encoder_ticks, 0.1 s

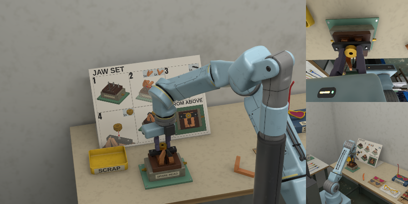R joints -8 42 31 85 -43 70 -166, 573 254 924, -1 0 -100, 19 -98 0, 27. Torso joints 464. Base. Camera -778 531 1877, 85 -15 -50, -20 -98 -4
1963,2530,2401,3021,1560,2839,164,27,464,0,0,2048

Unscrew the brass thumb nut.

1963,2529,2400,3021,1561,2839,167,38,464,0,0,2048
